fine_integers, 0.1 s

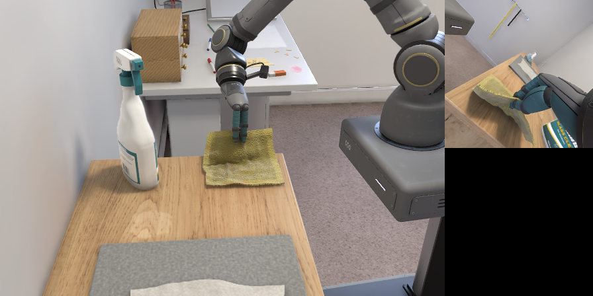R 417 -45 63, 3 27 -96, 13 95 28, 0, tips 13 34 105, 18 43 106, 3 39 105. Camera 605 817 549, -15 -85 -50, -98 18 -2
41748,-4523,6308,2054,30879,4360,0,1306,3395,10457,1822,4257,10566,298,3877,10495

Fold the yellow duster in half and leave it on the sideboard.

41930,-2962,7133,2086,31299,1142,0,1860,7138,7991,1385,1530,8886,531,2578,9646
